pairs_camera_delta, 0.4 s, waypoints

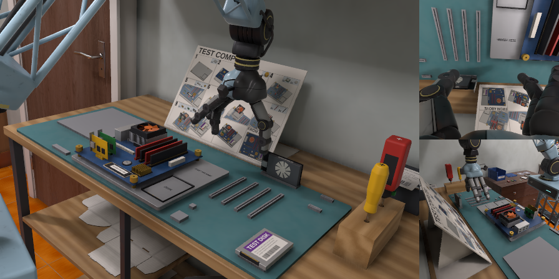R 74 -9 1044, -8 92 39, -76 -31 57, 129, tips 0 -78 176, 30 125 157, 0 75 178, -30 124 157. Base. Camera 514, 8 -92 -39

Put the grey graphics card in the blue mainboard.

position x=+120 y=+22 z=+0 rotation rx=-0.3 ry=+0.2 rz=-0.1 grip=+1 thumb thumb_x=+0 thumb_y=+0 thumb_z=+0 index index_x=+0 index_y=+1 index_z=-1 middle middle_x=+0 middle_y=+0 middle_z=+0 ring ring_x=+0 ring_y=+0 ring_z=+0 | base forward=+0 left=+0 turn_left=+0.0
